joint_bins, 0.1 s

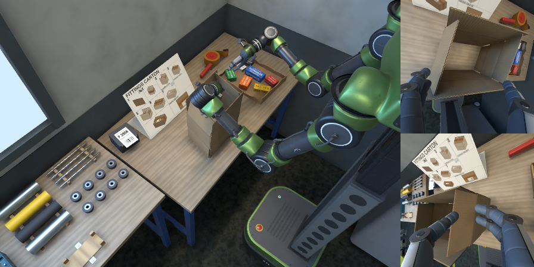R joints 13 20 88 73 -89 86, 665 -170 331, 42 46 -78, 0 -87 -50, 30, tips 0 -24 146, 12 22 146, -12 23 146. L joints 2 18 102 61 -99 109, 590 95 356, 18 -33 -93, 0 -94 34, 126, tips 0 75 145, 12 -74 146, -12 -74 147. Torso joints 782. Base. Camera 95 846 1368, 35 -46 -82, -79 -61 1

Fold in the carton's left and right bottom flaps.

125 126 126 127 132 125 50 128 131 128 128 125 128 128 125 128 129 127 124 128 130 123 255 128 128 128 128 128 128 128 128 128 128 128 128 128
